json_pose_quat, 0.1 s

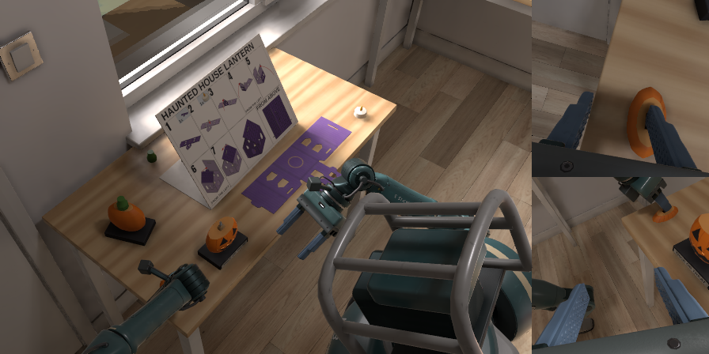R 403 -67 148, -1 82 -57, 100 1 -1, 70. L 518 220 22, 50 19 -84, 35 -94 0, 57. Base. Camera -96 352 1139, 53 -37 -76, -56 -83 1
{"right": {"position": [0.403, -0.067, 0.148], "rotation": [0.329, -0.626, -0.628, -0.324], "gripper": 0.070}, "left": {"position": [0.518, 0.220, 0.022], "rotation": [0.049, -0.945, -0.171, -0.274], "gripper": 0.057}, "base": [0.000, 0.000, 0.000]}

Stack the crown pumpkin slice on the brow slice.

{"right": {"position": [0.403, -0.067, 0.147]}, "left": {"position": [0.537, 0.235, 0.020], "rotation": [0.011, -0.960, -0.028, -0.279], "gripper": 0.056}}
